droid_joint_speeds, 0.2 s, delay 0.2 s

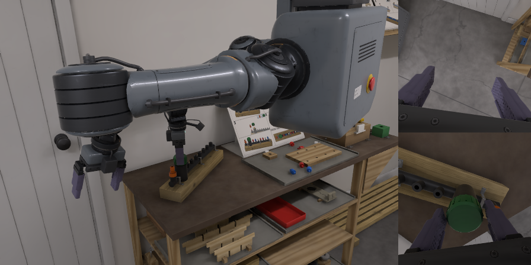R joints 88 2 -115 64 -67 9 111, 545 -21 140, 0 0 -100, -69 73 0, 63. L joints 124 82 -129 127 -75 -19 -58, 406 433 269, 31 16 -94, -15 -97 -21, 94. Torso joints 754. Base. Camera -289 824 692, 61 -71 -36, -77 -64 -5

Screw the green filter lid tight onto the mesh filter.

[0.26, -0.14, -0.51, 0.13, 0.42, 0.36, -1.76, 0.33, 0.00, 0.00, 0.00, 0.00, 0.00, 0.00, 0.01, 0.00, -0.002, 0.000, 0.000, 0.00]
